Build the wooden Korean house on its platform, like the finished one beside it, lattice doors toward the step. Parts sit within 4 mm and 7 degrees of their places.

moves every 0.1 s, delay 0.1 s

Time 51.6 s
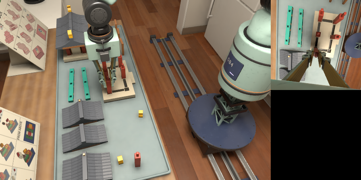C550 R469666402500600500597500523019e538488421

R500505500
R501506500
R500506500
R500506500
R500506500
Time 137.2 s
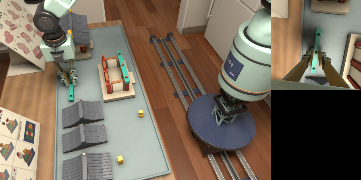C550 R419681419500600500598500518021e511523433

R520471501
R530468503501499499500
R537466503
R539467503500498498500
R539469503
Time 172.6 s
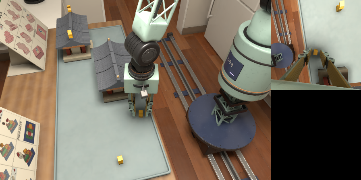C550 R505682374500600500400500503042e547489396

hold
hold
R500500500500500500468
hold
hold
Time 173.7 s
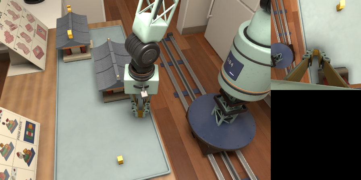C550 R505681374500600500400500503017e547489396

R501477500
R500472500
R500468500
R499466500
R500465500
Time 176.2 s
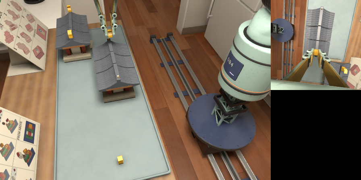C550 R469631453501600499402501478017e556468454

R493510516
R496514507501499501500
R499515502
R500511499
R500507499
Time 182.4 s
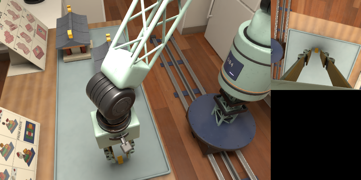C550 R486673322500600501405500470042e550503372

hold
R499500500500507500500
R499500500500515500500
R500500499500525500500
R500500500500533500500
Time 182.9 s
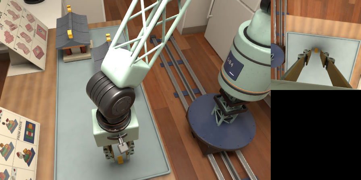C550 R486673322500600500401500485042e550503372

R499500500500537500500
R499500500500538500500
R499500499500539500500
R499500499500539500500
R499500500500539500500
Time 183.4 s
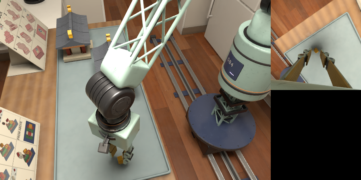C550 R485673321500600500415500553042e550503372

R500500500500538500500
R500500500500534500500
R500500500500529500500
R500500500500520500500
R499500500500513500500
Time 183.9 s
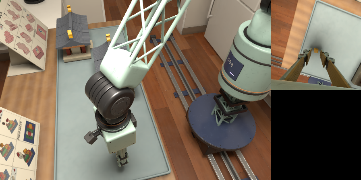C550 R485673321500600500462500593042e550504372

R500500500500506500500
R500500500
hold
hold
R500500500500507500500
R500500500500515500500
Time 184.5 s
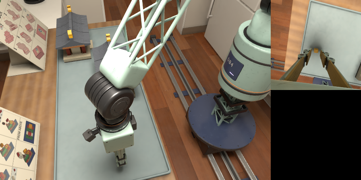C550 R485673321500600500470500595042e549504372

R500500500500525500500
R500500501500534500500
R500500501500538500500
R500500501500538500500
R500500500500539500500
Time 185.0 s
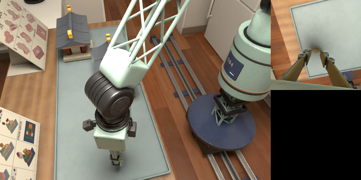C550 R485673322500600500527500596042e549504372

R500500500500539500500
R500500500500539500500
R500500501500538500500
R500500501500534500500
R500500500500529501500
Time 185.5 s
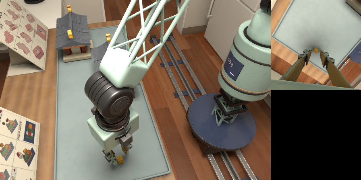C550 R485673322500600500580500560042e549504372

R500500500500521501500
R500500500500513500500
R500500500500506500500
hold
hold
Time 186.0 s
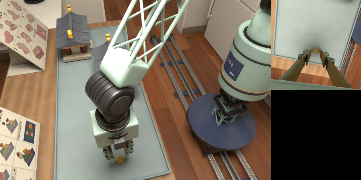C550 R485673322500600500596500529042e550503372

hold
R500506500
R501513499500499500500
R501518499
R501518499500499500500
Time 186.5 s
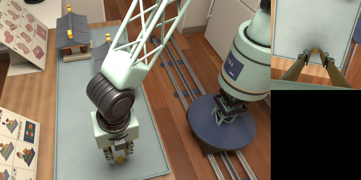C550 R485676322500600500596500529042e549505371

R500515500
R500510500500500500467
hold
R500501500
hold
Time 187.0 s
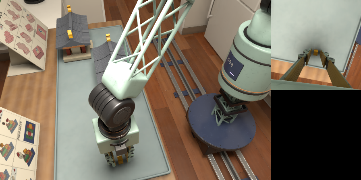C550 R485682322500600500595500530042e547509369

hold
hold
R500498500
R500489500
R500479501500498500500
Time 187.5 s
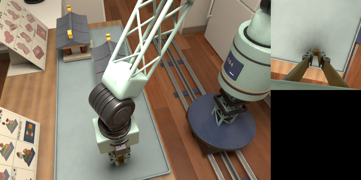C550 R485682322500600500595500530017e547509370

R500473506500492500500
R499473513500484500500
R499475521500475499500
R499475527500468499500
R499476530501464499500
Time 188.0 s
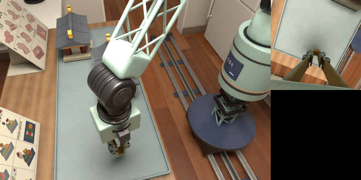C550 R485669327499600500586501551017e551499376

R499476531501463499500
R498477531502462499500
R498477531502462499500
R498477531502463500500
R499478531501463500500
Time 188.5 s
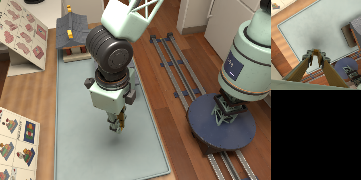C550 R484657343500600499533501594017e554487389

R499479530501464500500
R498480529501464499500
R498480529502464499500
R498481529502464499500
R499482530501464500500
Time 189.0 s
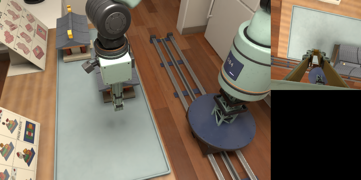C550 R483645359500600499465501594017e558478401

R498484529501464500500
R499485529501465500500
R499487529501465500500
R499488530501464500500
R498491530501464500500
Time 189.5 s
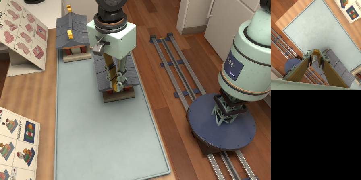C550 R483636375500600499414500552017e561471412

R499493529502464500500
R499496528502466500500
R499499524501470500500
R499503518501478500500
R500506511501486500500
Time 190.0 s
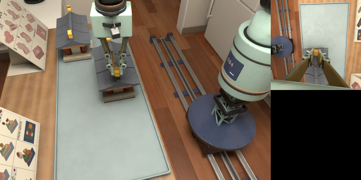C550 R482633390500600499401500490017e563467421

R499509505501493500500
R499510502
R500508500
R501505500
hold
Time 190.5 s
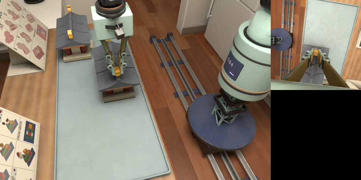C550 R482637394500600500403500477017e560469421

R500500500
hold
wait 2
R499501499
R498503499500501500500
R499504500
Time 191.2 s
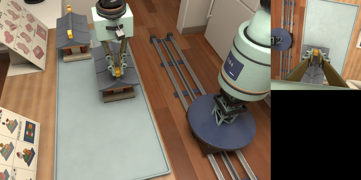C550 R482638394500600500403500477017e560469421

R500504500
R500504500
R500505500
R499506500
R499507500
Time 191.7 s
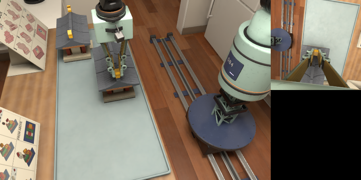C550 R482640393500600500403500478017e559470421

hold
hold
R500500500500500500521
hold
hold
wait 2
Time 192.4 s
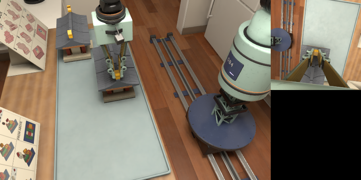C550 R481641393500600500403500478017e558471420

hold
hold
hold
R500498500500500500540
R500489500500500500540
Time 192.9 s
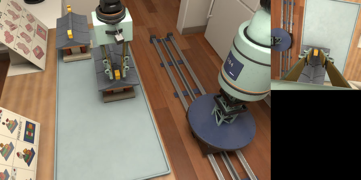C550 R481641393500600500403500478041e558471420

R500478500500500500533
R500468500
R501464500
R501463500
R500463500
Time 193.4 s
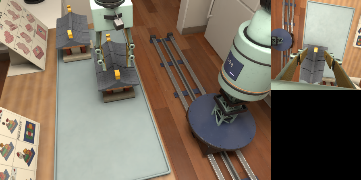C550 R481627393500600500403499478080e565465423

R499466500
R500471500
R500481500
R500490500
hold
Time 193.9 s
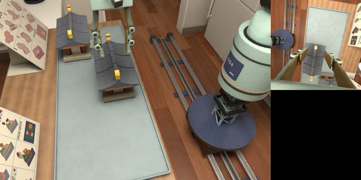C550 R481612393500600500403500478080e573459426

R499500500
hold
hold
hold
hold
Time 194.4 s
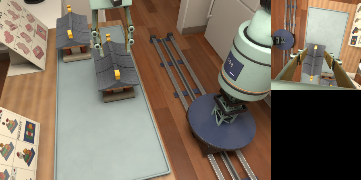C550 R481612393500600500403500478080e573460426

hold
hold
hold
hold
hold
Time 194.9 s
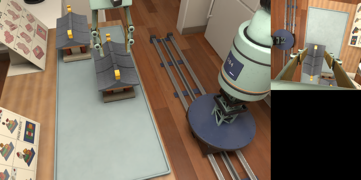C550 R481612393500600500403500478080e573460426

done
